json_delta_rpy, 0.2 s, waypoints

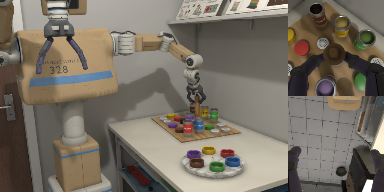R 394 -113 469, 0 0 -100, 0 100 0, 126, tips 0 -74 146, 0 74 147. L -26 756 150, -39 47 -79, 77 64 0, 22, tips 0 19 145, 0 -20 146. Base. Camera 1365 -340 568, -86 46 -21, 48 88 -4

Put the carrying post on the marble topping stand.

{"right": {"position": {"x": 0.3, "y": 0.1, "z": -0.2}, "rotation": {"roll": 0.1, "pitch": 0.0, "yaw": 0.0}}, "left": {"position": {"x": 53.4, "y": -6.8, "z": -0.2}, "rotation": {"roll": -0.1, "pitch": -0.5, "yaw": -4.2}, "grip": 0.06, "thumb": {"thumb_x": 0.0, "thumb_y": -27.0, "thumb_z": -13.8}, "index": {"index_x": 0.0, "index_y": 40.3, "index_z": -23.4}}}
